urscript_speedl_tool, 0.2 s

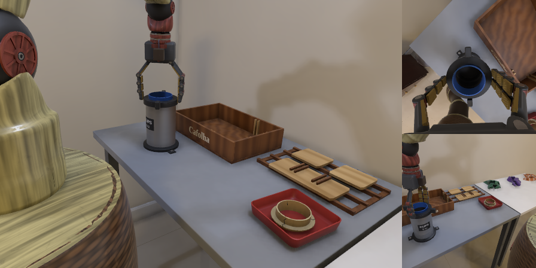R -122 278 986, 0 100 0, 100 0 -1, 112. Camera 448, 2 38 93, 100 -4 0

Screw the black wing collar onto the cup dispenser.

speedl(in_tool([0.002, -0.001, 0.001, 0.00, 0.00, 0.00]), a=5)
rq_move(1)
